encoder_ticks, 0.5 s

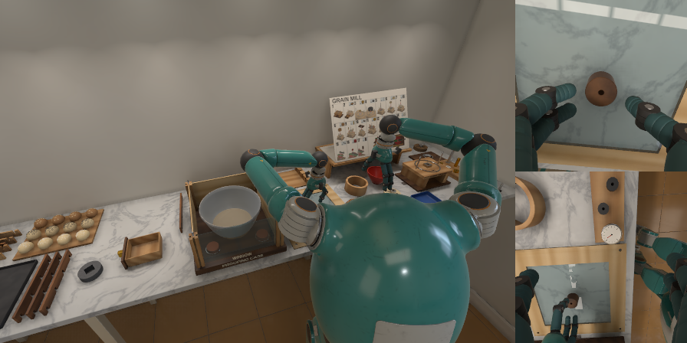R joints 98 60 -60 116 107 -99 -117, 374 -133 1083, -1 0 -100, -96 -28 1, 126, tips 0 -75 145, 12 74 146, -12 74 146. L joints 92 51 -82 109 -89 79 8, 415 99 916, -1 0 -100, 36 -93 0, 50, tips 0 34 145, 12 -33 146, -12 -34 146. Torso joints 480. Base. Camera -461 334 1687, 83 3 -56, 1 -100 -4
3158,2736,1361,3366,3265,916,715,126,0,-75,145,12,74,146,-12,74,146,3098,2623,1110,3283,1030,2945,2141,50,0,34,145,12,-33,146,-12,-34,146,480,0,0,2048

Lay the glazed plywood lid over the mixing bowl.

3158,2736,1361,3366,3266,916,715,126,0,-76,145,12,74,146,-12,74,146,3058,2599,1087,3266,980,2914,2145,50,0,34,146,12,-33,147,-12,-33,147,480,0,0,2048
